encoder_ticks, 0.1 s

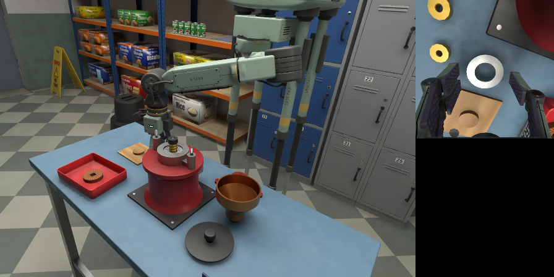R joints -49 103 98 113 81 78 10, 681 -51 46, 0 0 -100, 95 32 0, 70. Torso joints 607. Camera 1177 531 512, -70 -54 -47, -63 78 5
1490,3225,3166,3330,2965,2930,2159,70,607

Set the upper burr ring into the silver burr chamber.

1492,3219,3174,3330,2974,2924,2158,70,607
